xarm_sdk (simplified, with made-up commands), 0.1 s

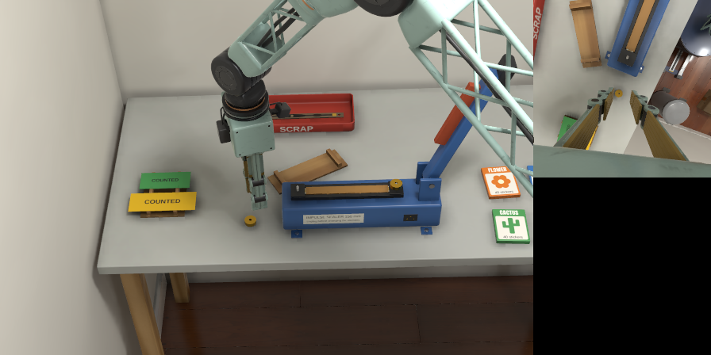R 664 -538 109, -2 1 -100, -24 97 1, 42. Base. Camera 553 740 1486, 5 -69 -72, -100 -1 -5
arm.set_servo_cartesian([664.3, -537.9, 108.6, 179.4, -0.9, -166.3])
arm.set_gripper_position(205)
base.move(0.0, 0.0, 0.0)

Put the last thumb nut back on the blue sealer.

arm.set_servo_cartesian([680.5, -536.8, 72.2, 180.0, 0.1, -156.5])
base.move(-0.2, 0.0, 0.0)
